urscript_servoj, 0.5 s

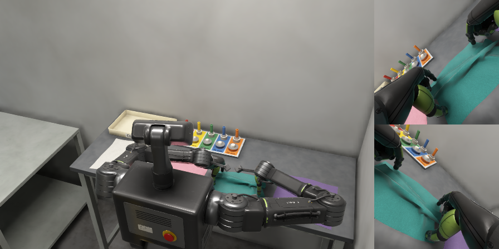R joints 76 65 -91 123 -140 59 -116, 470 -233 23, 7 1 -100, 99 13 7, 49, tips 15 3 124, 15 91 125, 6 43 74, -10 40 66, -22 39 60. L joints 67 15 -82 108 28 -91 78, 464 -44 24, 7 -1 -100, -99 15 -7, 49, tips 15 -3 124, 15 -91 125, 7 -43 74, -10 -40 66, -21 -39 59. Torso joints 389. Base. Camera -715 -404 1172, 76 32 -57, 36 -93 -5
servoj([1.3209, 1.1355, -1.5884, 2.1445, -2.4350, 1.0305, -2.0200]) # right
rq_move(124) # right
set_thumb([0.015, 0.003, 0.124]) # right
set_index([0.015, 0.091, 0.125]) # right
set_middle([0.006, 0.043, 0.074]) # right
set_ring([-0.010, 0.040, 0.066]) # right
set_little([-0.022, 0.039, 0.060]) # right
servoj([1.1624, 0.2559, -1.4239, 1.8788, 0.4930, -1.5812, 1.3566]) # left
rq_move(124) # left
set_thumb([0.015, -0.003, 0.124]) # left
set_index([0.015, -0.091, 0.125]) # left
set_middle([0.007, -0.043, 0.074]) # left
set_ring([-0.010, -0.040, 0.066]) # left
set_little([-0.021, -0.039, 0.059]) # left
set_torso([0.389])
set_base([0.000, 0.000, 0.0000])

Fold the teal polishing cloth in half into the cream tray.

servoj([1.2249, 1.1633, -1.5714, 2.2293, -2.7494, 0.9902, -1.8456]) # right
rq_move(123) # right
set_little([-0.021, 0.039, 0.060]) # right
servoj([1.1313, 0.2492, -1.5047, 1.9816, 0.2544, -1.6256, 1.4678]) # left
rq_move(123) # left
set_ring([-0.010, -0.040, 0.065]) # left
set_base([0.000, 0.000, -0.0001])
